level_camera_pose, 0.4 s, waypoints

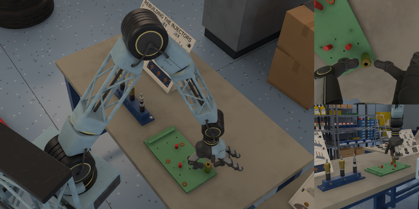R 212 1389 912, 4 100 0, 100 -4 8, 39, tips 0 -32 158, 30 125 157, 0 30 160, -30 122 159. Camera 1434, 0 74 67, 100 0 0
R553847478504600500600496508039t500500500i500500500m500500500r500500500

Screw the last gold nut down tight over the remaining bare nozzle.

R553848478504600500600496507039t500499500i500499500m500501500r500503497
